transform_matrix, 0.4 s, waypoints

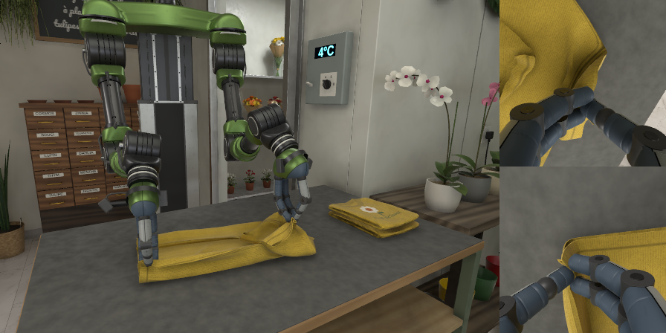R 685 -137 850, 17 1 -99, -98 7 -17, 0, tips 0 -16 143, 12 -4 144, -12 -5 144. L 704 185 906, 17 0 -99, 92 36 16, 0, tips 0 7 145, 12 1 146, -12 -4 147. Base. Camera 1281 -147 1166, -91 35 -22, 36 93 1
right matrix: -0.072 -0.983 0.171 0.685 -0.997 0.074 0.007 -0.137 -0.020 -0.170 -0.985 0.850; gripper: 0.000; thumb: 0.000 -0.016 0.143; index: 0.012 -0.004 0.144; middle: -0.012 -0.005 0.144
left matrix: -0.357 0.919 0.168 0.704 0.932 0.362 0.003 0.185 -0.058 0.158 -0.986 0.906; gripper: 0.000; thumb: 0.000 0.007 0.145; index: 0.012 0.001 0.146; middle: -0.012 -0.004 0.147
base: 0.000 0.000 0.000

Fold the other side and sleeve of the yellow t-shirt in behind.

right matrix: -0.072 -0.982 0.172 0.685 -0.997 0.075 0.007 -0.137 -0.020 -0.171 -0.985 0.851; thumb: 0.000 -0.007 0.140; index: 0.012 -0.009 0.141; middle: -0.012 -0.011 0.140
left matrix: -0.357 0.919 0.170 0.704 0.932 0.362 0.002 0.185 -0.059 0.159 -0.985 0.907; thumb: 0.000 -0.010 0.136; index: 0.012 0.011 0.140; middle: -0.012 0.010 0.140
